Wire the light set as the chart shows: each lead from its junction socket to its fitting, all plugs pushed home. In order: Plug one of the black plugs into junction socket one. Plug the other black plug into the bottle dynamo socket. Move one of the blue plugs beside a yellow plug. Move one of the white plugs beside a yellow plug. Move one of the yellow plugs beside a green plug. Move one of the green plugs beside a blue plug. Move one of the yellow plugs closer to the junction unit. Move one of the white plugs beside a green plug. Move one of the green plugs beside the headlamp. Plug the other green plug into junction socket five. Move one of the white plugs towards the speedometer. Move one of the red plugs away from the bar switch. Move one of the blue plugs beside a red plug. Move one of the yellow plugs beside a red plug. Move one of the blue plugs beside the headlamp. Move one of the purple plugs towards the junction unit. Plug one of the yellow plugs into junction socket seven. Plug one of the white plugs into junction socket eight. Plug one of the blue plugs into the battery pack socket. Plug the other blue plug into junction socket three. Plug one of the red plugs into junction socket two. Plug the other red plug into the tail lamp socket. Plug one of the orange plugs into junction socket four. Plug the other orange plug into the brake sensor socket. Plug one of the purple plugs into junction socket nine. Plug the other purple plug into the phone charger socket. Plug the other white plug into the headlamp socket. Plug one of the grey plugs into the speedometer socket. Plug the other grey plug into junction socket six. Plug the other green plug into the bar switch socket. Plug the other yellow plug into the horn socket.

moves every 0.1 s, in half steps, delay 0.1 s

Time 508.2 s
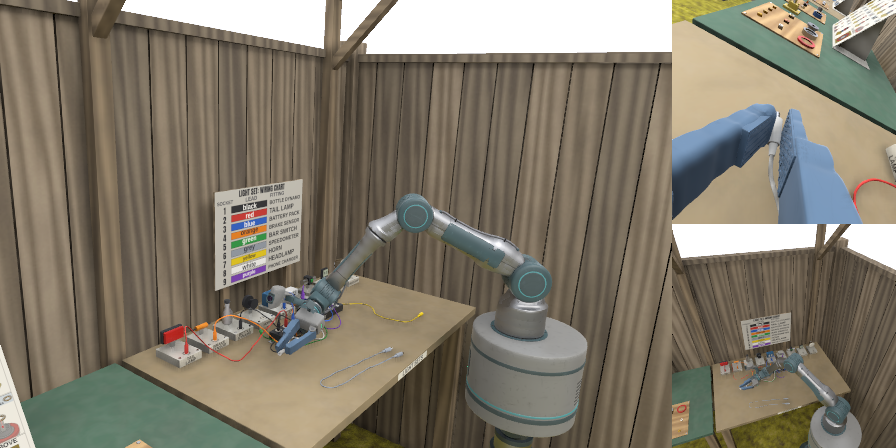C513 R469669589453539421412483544009e564577636

R598438587521488503500
R599436587520486503500
R599436588522486503500
R601436589522486502500
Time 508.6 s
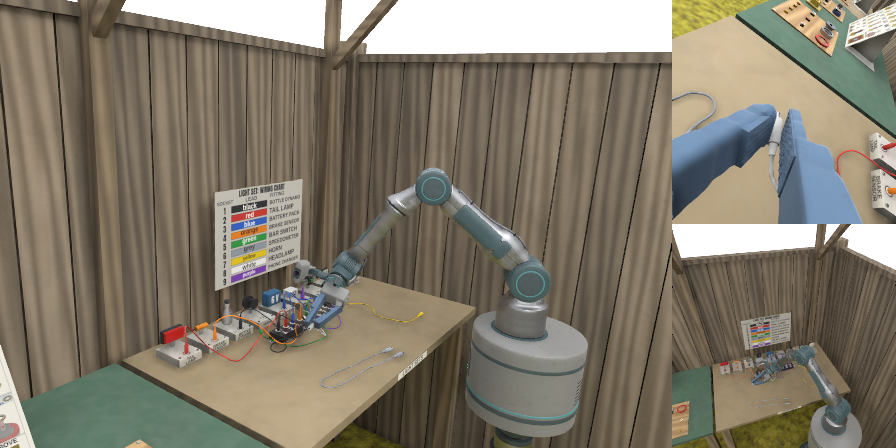C513 R489656607458549424409474534009e578557644

R601434589522486504500
R600436588523488503500
R596436591521488503500
R592436594521486501500
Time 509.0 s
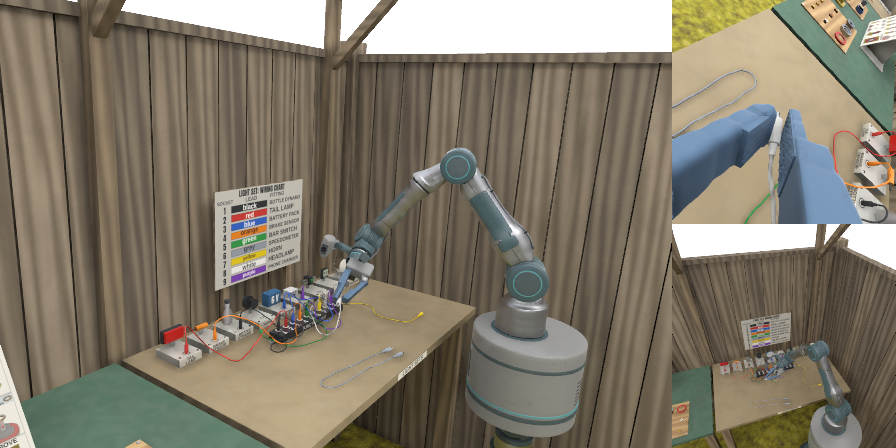C513 R509644625462559429408467522009e597541650

R581438603522486502500
R572438612521488503500
R564440618521488504500
R559440621521488503500
